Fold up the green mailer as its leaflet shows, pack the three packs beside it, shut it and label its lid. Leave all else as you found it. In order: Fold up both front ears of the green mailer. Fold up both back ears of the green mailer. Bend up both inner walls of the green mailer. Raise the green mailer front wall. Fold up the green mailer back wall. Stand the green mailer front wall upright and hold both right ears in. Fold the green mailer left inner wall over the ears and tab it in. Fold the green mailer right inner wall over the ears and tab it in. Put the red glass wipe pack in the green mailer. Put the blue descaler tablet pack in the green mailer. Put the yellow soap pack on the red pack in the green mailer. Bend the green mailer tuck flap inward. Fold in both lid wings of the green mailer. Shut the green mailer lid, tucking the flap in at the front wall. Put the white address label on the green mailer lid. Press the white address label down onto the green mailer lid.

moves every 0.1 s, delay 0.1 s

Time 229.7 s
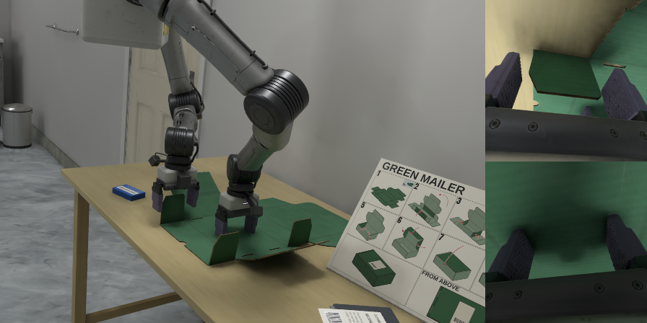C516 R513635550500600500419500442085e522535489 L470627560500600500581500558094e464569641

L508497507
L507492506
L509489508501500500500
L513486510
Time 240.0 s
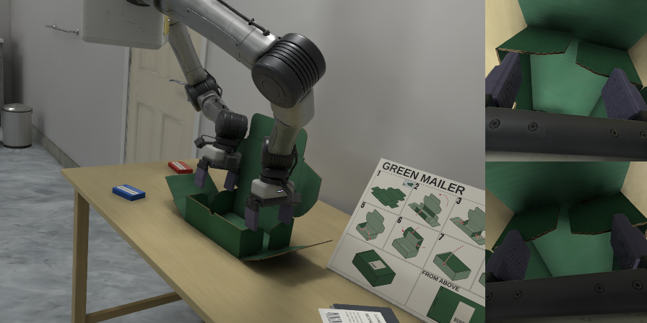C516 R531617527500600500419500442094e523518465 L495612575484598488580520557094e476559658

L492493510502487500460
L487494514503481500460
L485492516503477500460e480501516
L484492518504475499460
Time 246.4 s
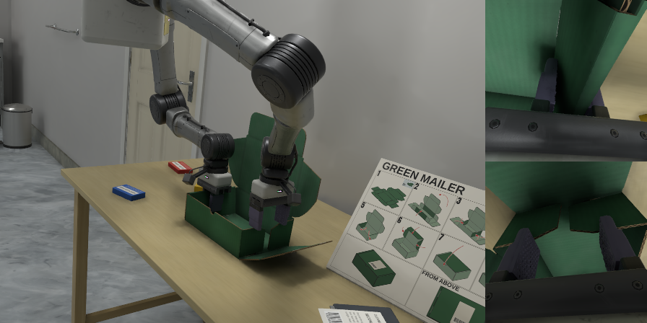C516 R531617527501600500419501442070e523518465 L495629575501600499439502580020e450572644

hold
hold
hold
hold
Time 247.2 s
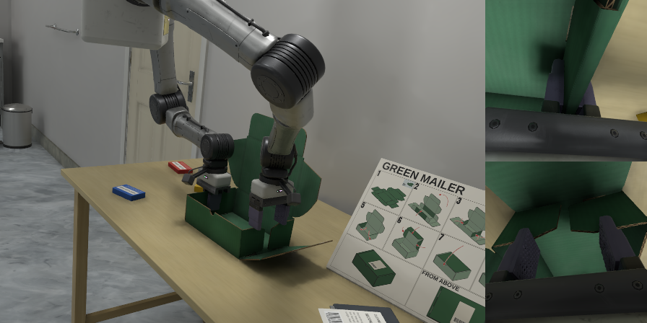C516 R531617527501600500419501442070e523518465 L494629576500600500439500580009e450572644

hold
R498503499 L501503499500500500505
R498502499 L501507499
L500510499
L500514499
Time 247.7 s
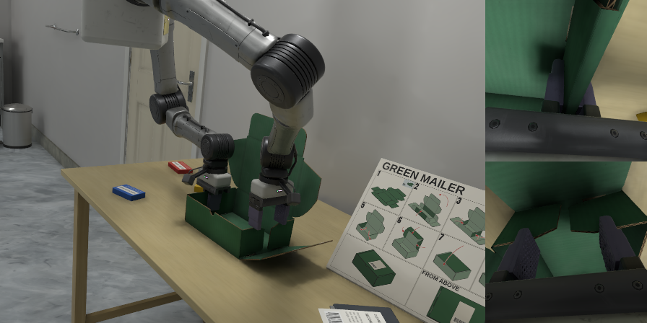C516 R531617528501600500419501442070e523518465 L494630576500600501439499580010e450572643

L500514499
L500514499
hold
L500513499
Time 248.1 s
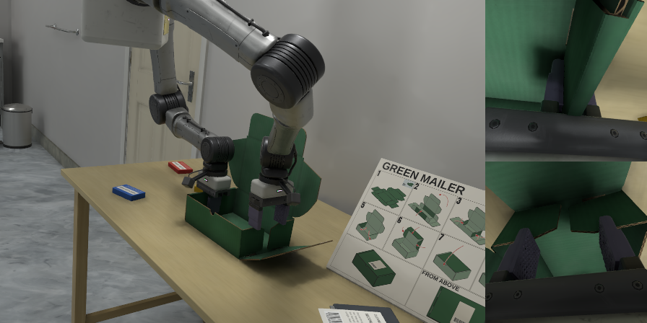C516 R531617528501600500419501442069e523518465 L494631576500600500439499580010e450572643

hold
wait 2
R499491498 L500508499500500500490
R500482497500501501460 L500505499
R504484493500506500460 L500504499
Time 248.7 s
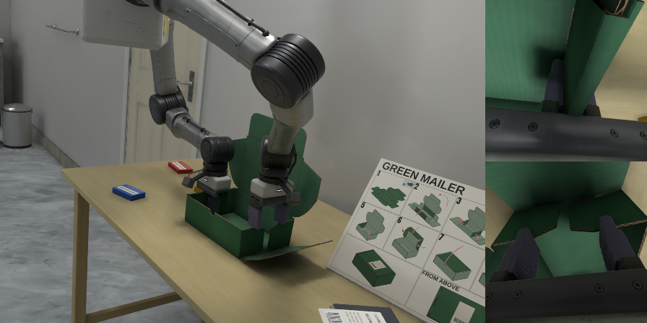C516 R530614527500600500418500442070e524516463 L494631576500600500439499580009e450572643

R507491490500512500460
R510493484500519500460
R513492481500523500460
R513493479500524500466
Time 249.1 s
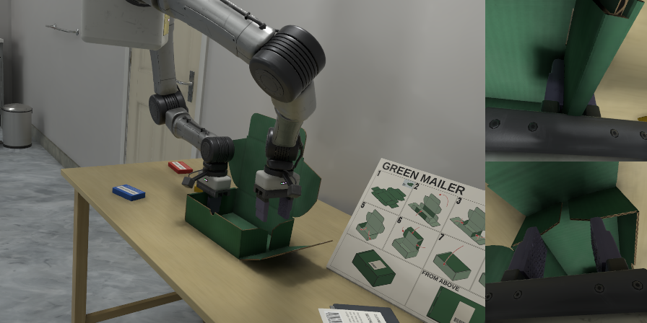C516 R534609522500600500408500462043e521513457 L494631576500600500439499580009e450572643

R514493480500525500500
R514494480500525501500e494494489
R515496480500525500500
R515498480500524500500
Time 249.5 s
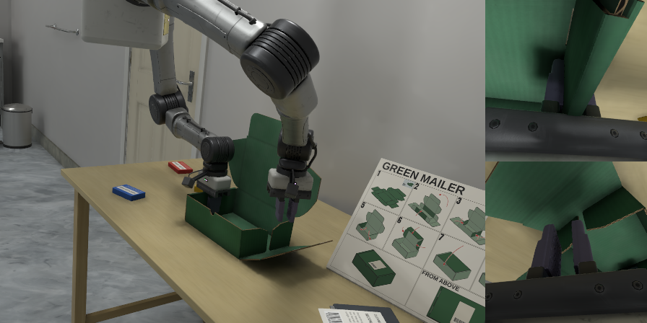C516 R541606514500600500400500499014e517511451 L494631576500600500439499580009e450572643

R515500480500524500500
R516500480500525500500
R516501480500525500500
R516501479499525500500
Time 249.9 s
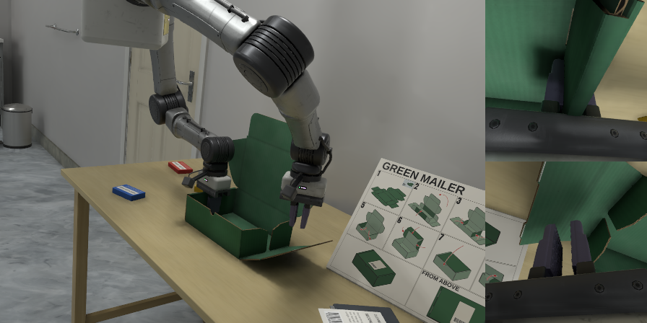C516 R548606505500600500407500536014e514512448 L494631576500600500439499580009e450572643

R515501479499524500500
R515501480500524500500e498499497
R515501481500524500500
R513500484500519500500
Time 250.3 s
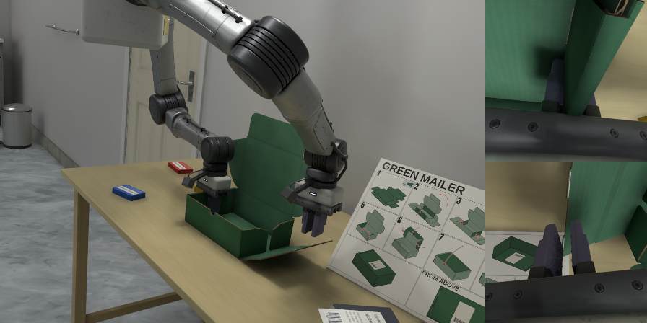C516 R555607497500600500427500568014e513512446 L494631576500600500439499580009e450572643

R509501488500513500500
R505501493500507499500
R501500498
R500500500500500500500
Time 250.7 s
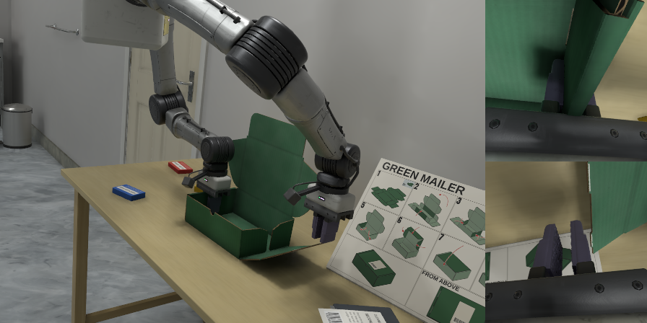C516 R558607493500600500440500580014e512512446 L494631576500600500439499580009e450572643

R500500500
hold
R499502499
R499513499
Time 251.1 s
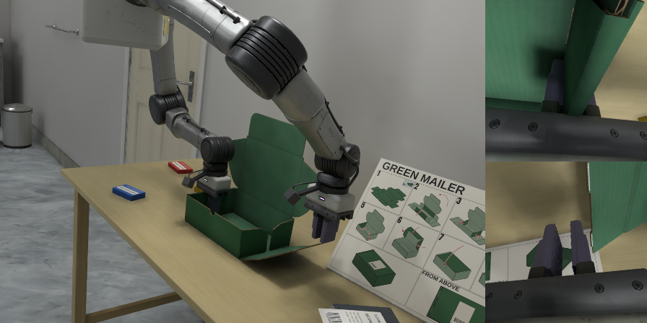C516 R558607493500600500439500580014e512512446 L494631576500600500439499580009e450572643

R499526500
R498532500500501500500
R498529501
R497517504
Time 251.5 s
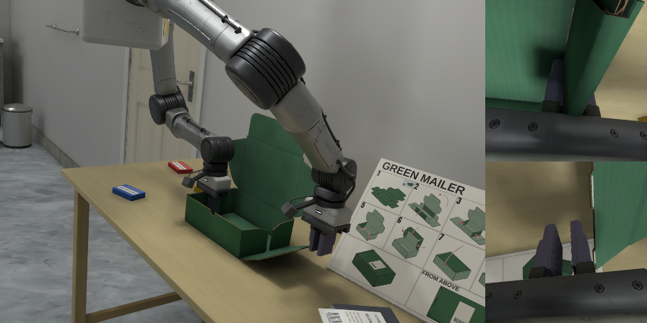C516 R557618493500600500440500580014e512520451 L494631576500600500439499580009e450572643

R494503507500500500508
R492488510e502492497
R491477512499500500521
R488474516
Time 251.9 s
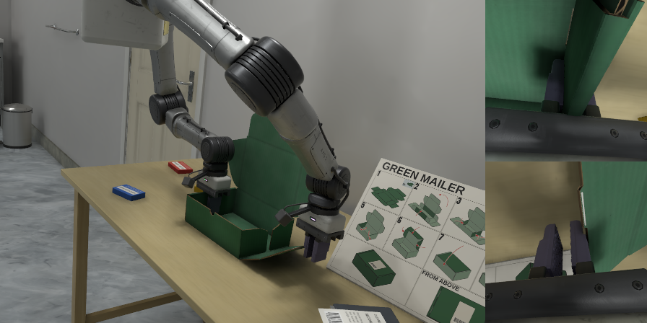C516 R555617497500600500440500580014e513517450 L494631576500600500439499580009e450572643

R486476518500500500530
R484480521
R483484523500500500524
R482487524
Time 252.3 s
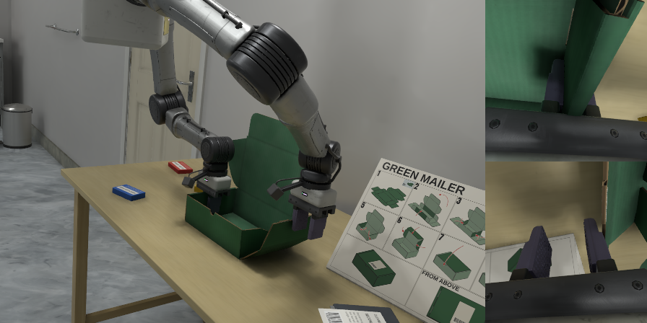C516 R549607505500600500440500580049e513514448 L494631576500600500439499580009e450572643

R481490526500500500513
R481494526e506503508
R480499528e507506511
R482504525501500501500e506508511
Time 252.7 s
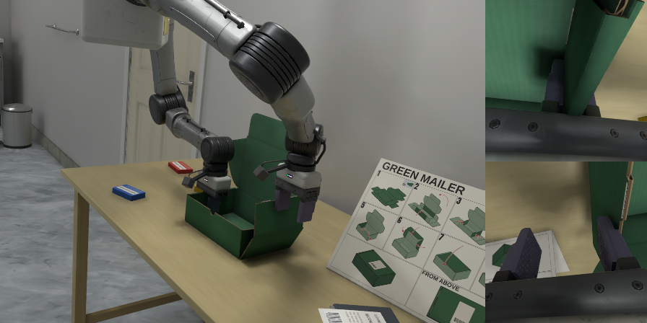C516 R542603514500600500440500580066e514514449 L494631576500600500439499580009e450572643

R483508521503500502500
R486514518507500505500
R488519515511500508500
R491522512512500508500
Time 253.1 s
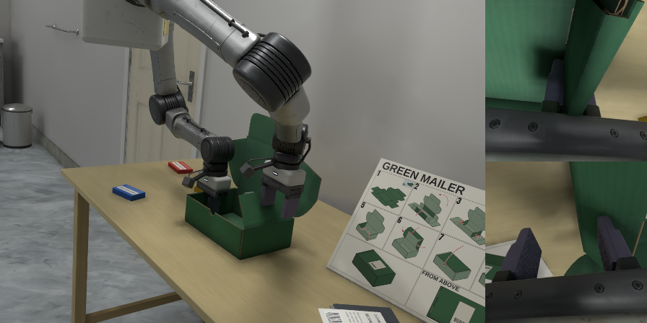C516 R534607525494600508440490580066e515520454 L494631576500600500439499580009e450572643

R492524510510500507500
R492519510506500504500
R492513510501500501500
R493512509496500498500
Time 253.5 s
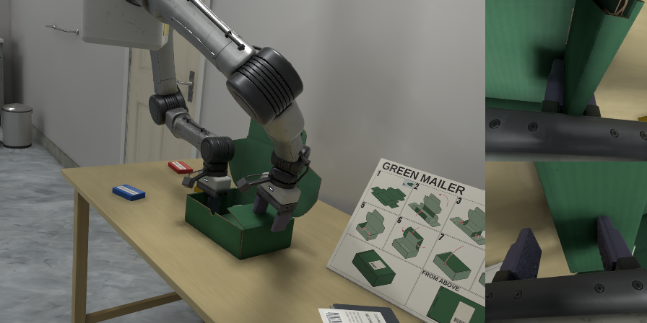C516 R530615529485597520442475578066e513526457 L494631576500600500439499580009e450572643

R495513507493500495496
R498515502492500494500
R500518499491500494486
R502520496490500493500
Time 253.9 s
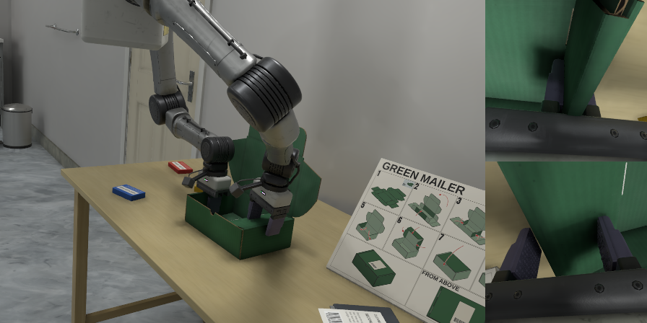C516 R528621532492599510441487579059e514530462 L494631576500600500439499580009e450572643

R503520495491500493479e502509514
R502519495494500496500e502507512
R502516495498500499460
R501509496500500500464
